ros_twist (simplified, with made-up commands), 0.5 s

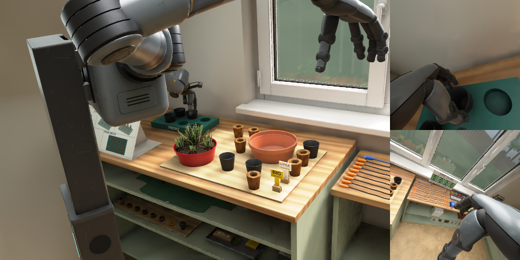R 383 -448 1324, 0 0 -100, 100 0 0, 96, tips 17 -13 122, 29 106 123, 6 107 125, -18 107 121. L 526 653 874, 0 0 -100, -56 -83 0, 65, tips 17 -3 124, 27 -84 125, 6 -84 125, -13 -41 59. Base. Camera -189 -998 1520, 37 84 -39, 89 -44 -10

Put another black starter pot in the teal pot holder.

right_twist: {linear: {x: 0.000, y: 0.000, z: 0.000}, angular: {x: 0.00, y: 0.00, z: 0.00}}
right_gripper: {position: 0.096}
right_thumb: {thumb_x: 0.000, thumb_y: 0.000, thumb_z: 0.000}
right_index: {index_x: 0.000, index_y: 0.000, index_z: 0.000}
right_middle: {middle_x: 0.000, middle_y: 0.000, middle_z: 0.000}
right_ring: {ring_x: 0.000, ring_y: 0.000, ring_z: 0.000}
left_twist: {linear: {x: -0.016, y: -0.115, z: 0.109}, angular: {x: 0.00, y: 0.00, z: -0.16}}
left_gripper: {position: 0.088}
left_thumb: {thumb_x: 0.000, thumb_y: 0.009, thumb_z: 0.000}
left_index: {index_x: 0.003, index_y: -0.014, index_z: 0.000}
left_middle: {middle_x: 0.000, middle_y: -0.015, middle_z: 0.000}
left_ring: {ring_x: 0.000, ring_y: 0.002, ring_z: 0.009}
cmd_vel: {linear: {x: 0.000, y: 0.000}, angular: {z: 0.000}}
